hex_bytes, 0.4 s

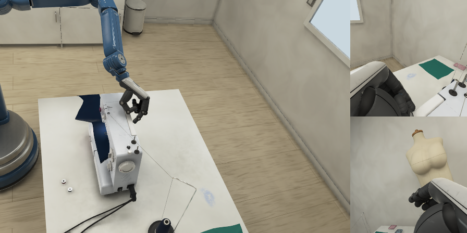R -628 770 596, 89 43 18, 35 -37 -86, 136, tips 21 -15 175, 30 148 177, 6 149 178, -18 150 173, -40 147 146. L 31 1028 941, 0 79 -61, -100 1 1, 0, tips 30 -62 114, 24 -72 175, 9 -62 106, -14 -57 94, -31 -55 85. Camera 1340, 16 71 69, 98 -22 0

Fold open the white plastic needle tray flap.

80780080E80080080000080080080080080080080080080080080080080080080083189780D800800800FFF8008008007FD8157FE800800800800800800800800800
